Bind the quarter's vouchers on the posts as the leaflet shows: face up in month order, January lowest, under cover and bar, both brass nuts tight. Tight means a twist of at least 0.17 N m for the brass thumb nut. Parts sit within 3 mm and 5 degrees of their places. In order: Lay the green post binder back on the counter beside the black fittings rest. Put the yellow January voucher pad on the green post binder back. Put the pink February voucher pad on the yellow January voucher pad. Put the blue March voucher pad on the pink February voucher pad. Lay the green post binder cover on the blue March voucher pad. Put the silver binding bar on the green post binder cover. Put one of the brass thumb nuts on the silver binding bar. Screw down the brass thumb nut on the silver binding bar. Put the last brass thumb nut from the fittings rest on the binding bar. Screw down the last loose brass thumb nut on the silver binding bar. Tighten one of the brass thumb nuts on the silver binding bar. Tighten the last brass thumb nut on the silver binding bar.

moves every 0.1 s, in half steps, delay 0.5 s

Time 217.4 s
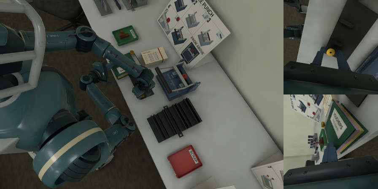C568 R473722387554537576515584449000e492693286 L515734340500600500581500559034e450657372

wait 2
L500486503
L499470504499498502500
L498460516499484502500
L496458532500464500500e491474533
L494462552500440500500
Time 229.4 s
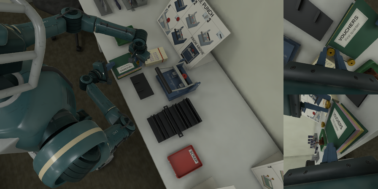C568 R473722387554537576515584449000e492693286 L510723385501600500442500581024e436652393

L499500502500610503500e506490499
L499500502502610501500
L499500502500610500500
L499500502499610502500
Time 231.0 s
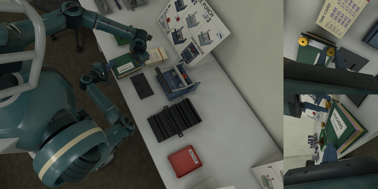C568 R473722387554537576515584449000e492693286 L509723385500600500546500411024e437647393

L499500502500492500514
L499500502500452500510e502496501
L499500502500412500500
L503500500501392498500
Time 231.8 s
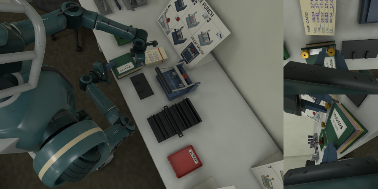C568 R473722387554536576515584449000e492693286 L509723385499600500531500405034e437647393

L500502500501388498500e496502502
L500502500498388499500
L502500501498390499500
L500502500500390500500
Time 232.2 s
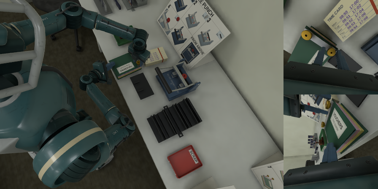C568 R473722387554537576515584449000e492693286 L509723385500600500591500458034e437648393

L500500500500390500500e500502500
L500500500500390500500
L502500501501390498500
L502502501501390498500
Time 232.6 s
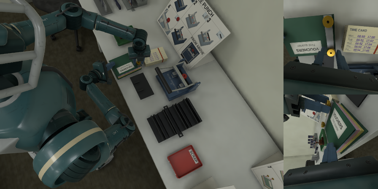C568 R473722387554536576515584449000e492693286 L509723385500600499592500538034e436649393

L500502500500390500500e500504497
L500500500500388500500
L502500501501388498500
L500502500500390497500
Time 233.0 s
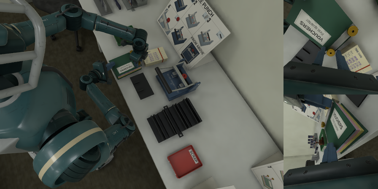C568 R473722387554536576515584449000e492693286 L509723385500600500535500594034e436650393

L500502500498390499500e498506499
L502500501500390500500
L502500501500390500500
L500500500501390498500
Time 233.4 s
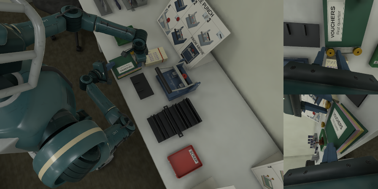C568 R473722387554537576515584449000e492692286 L509723385500600500454500589034e436652392

L499500502501390498500e497506500
L500502500500390497500
L502502501500390497500
L500502500500390500500e501508496
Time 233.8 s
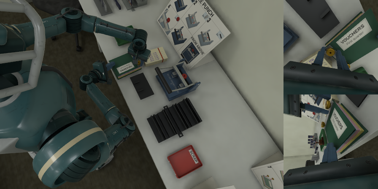C568 R473722387554537576515584449000e492692286 L509723385500600500404500527034e436654392

L500500500500398500494
L502500501500438500500
L500500500500490500494
L500500500500548500494
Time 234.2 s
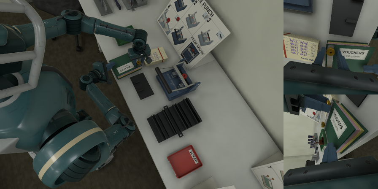C568 R473722387554536576515584449000e492693286 L509723385500600500415501447034e435656391

L500500503500590500500
L502502501499606502494e502486504
L500502500499610502500
L500502500500610500494
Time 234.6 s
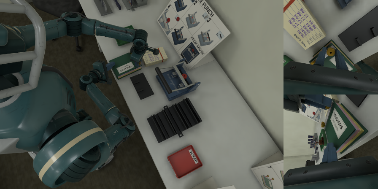C568 R473722387554536576515584449000e492693286 L509723385500600500457500410027e435657391

L499502502502610501500
L499502502500610503500e503486502
L499502502499610502500
L499502502500610503500
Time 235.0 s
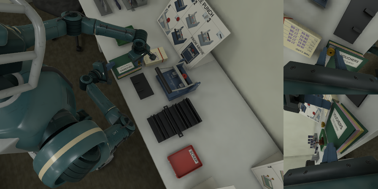C568 R473722387554536576515584449000e492693286 L509723385500600500411500453024e435655392

L499500502500610503500
L499500502500610503500e503488502
L499502502500610503500
L499502502502610501500
